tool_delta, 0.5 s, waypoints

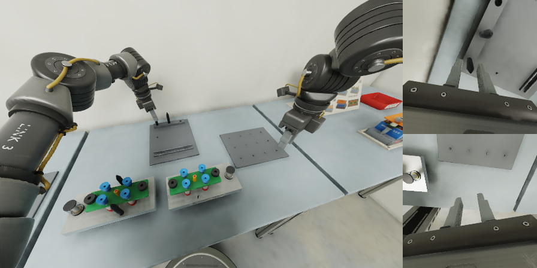R 267 308 292, 0 100 0, 83 0 55, 30. L -245 417 578, 13 99 7, 48 0 -88, 30. Base. Head 1 43. Camera 1352, 0 68 73, 100 0 0

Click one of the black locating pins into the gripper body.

R500500500499500500500 L500500505500500501500 B500500500 E499500
